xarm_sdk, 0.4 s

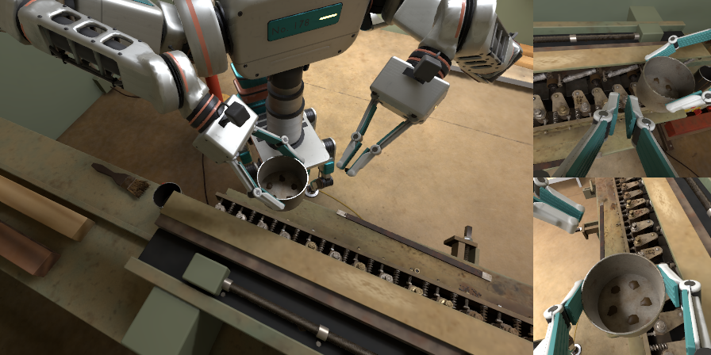R 549 -224 214, 54 53 -65, 71 -71 1, 94. L 580 -112 253, 31 -72 -62, -92 -39 -1, 10. Camera 770 -329 662, -47 14 -87, 35 93 -4
right.set_servo_cartesian([548.8, -223.7, 213.6, 179.3, -49.4, 45.4])
right.set_gripper_position(555)
left.set_servo_cartesian([580.3, -112.4, 252.6, -179.2, -51.8, -67.6])
left.set_gripper_position(62)

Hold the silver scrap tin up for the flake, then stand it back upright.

right.set_servo_cartesian([550.9, -169.0, 191.7, 179.6, -50.1, 45.8])
right.set_gripper_position(507)
left.set_servo_cartesian([552.3, -158.5, 232.1, -180.2, -48.2, -69.2])
left.set_gripper_position(50)
